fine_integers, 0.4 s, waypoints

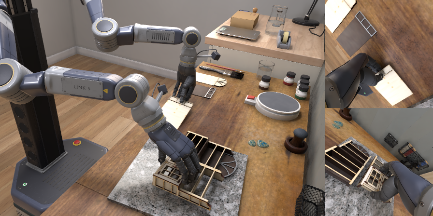R 722 -223 54, 4 0 -100, 100 2 4, 60, tips 15 9 124, 21 84 125, 4 84 125, -13 84 121, -28 83 109. L 583 132 33, 0 -70 -71, -1 -71 70, 2, tips 15 -39 123, 21 -57 126, 3 -55 125, -13 -55 123, -28 -53 109. Camera 891 -687 548, -36 76 -54, 89 46 5
72156,-22350,5376,21752,22205,446,6017,1501,863,12397,2054,8381,12534,415,8380,12546,-1279,8375,12143,-2754,8346,10897,58305,13222,3268,23671,-48,76,183,1483,-3911,12339,2070,-5690,12598,326,-5497,12533,-1302,-5471,12277,-2790,-5264,10927

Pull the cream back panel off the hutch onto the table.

72157,-22348,3776,21725,22202,467,4489,1435,5067,11497,2107,6032,12216,461,6977,12314,-1257,7773,12071,-2709,8030,10928,58275,13260,3249,23759,-34,17,0,1383,-5411,11839,1985,-4021,11901,410,-4747,12139,-1209,-4924,12057,-2694,-5073,10851
